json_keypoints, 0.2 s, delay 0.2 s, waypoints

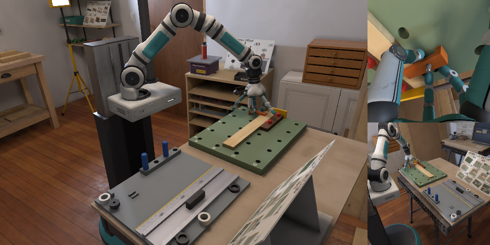R 480 434 916, 16 -2 -99, -8 100 -3, 37, tips 0 -26 147, 111 -36 130, 15 21 147, -15 22 146, -115 -37 127. Base. Camera 1155 -700 1523, -65 60 -46, 70 72 -5
{"arm": {"points": [460.3, 436.6, 1034.7, 481.9, 405.9, 917.2, 477.3, 462.7, 915.4], "thumb": [0.0, -26.3, 146.7], "index": [111.0, -36.0, 129.7], "middle": [15.3, 21.5, 146.6], "ring": [-15.3, 21.9, 146.2], "little": [-114.6, -37.3, 127.3]}, "base": [0.0, 0.0, 0.000]}

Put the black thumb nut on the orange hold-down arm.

{"arm": {"points": [460.4, 435.3, 1064.7, 481.7, 408.0, 946.9, 477.4, 460.5, 945.7], "thumb": [0.0, -25.3, 146.6], "index": [111.6, -36.3, 129.1], "middle": [15.3, 21.3, 146.6], "ring": [-15.3, 20.9, 146.2], "little": [-113.0, -37.1, 128.8]}}
